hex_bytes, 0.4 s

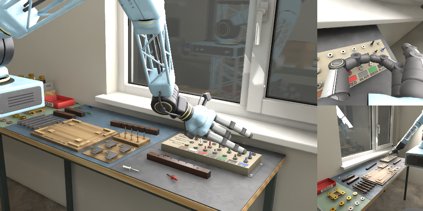R 239 423 1073, 77 58 26, 47 -24 -85, 0, tips 0 -11 157, 30 95 176, 0 8 159, -30 108 170. Camera 509, 1 27 96, 100 -2 0

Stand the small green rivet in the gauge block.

8288C18FB763945A98FFF800800800800800800800800800800800800
